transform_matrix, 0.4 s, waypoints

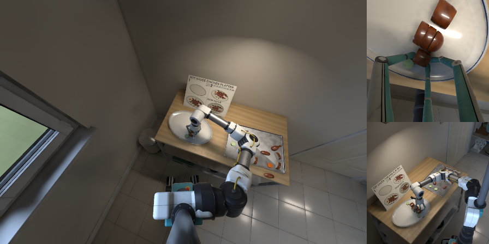R 491 -112 31, 0 0 -100, -60 -80 0, 31, tips 0 -44 199, 10 5 200, -9 5 200. Base. Camera 63 -9 1036, 49 -2 -87, -4 -100 0
matrix: 0.796 -0.605 0.001 0.491 -0.605 -0.796 0.001 -0.112 0.000 -0.001 -1.000 0.031; gripper: 0.031; thumb: 0.000 -0.044 0.199; index: 0.010 0.005 0.200; middle: -0.009 0.005 0.200
base: 0.000 0.000 0.000

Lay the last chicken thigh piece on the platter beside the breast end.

matrix: 0.796 -0.605 0.003 0.491 -0.605 -0.796 0.002 -0.113 0.001 -0.003 -1.000 0.027; gripper: 0.016; thumb: 0.000 -0.045 0.199; index: 0.009 0.003 0.199; middle: -0.008 0.003 0.199
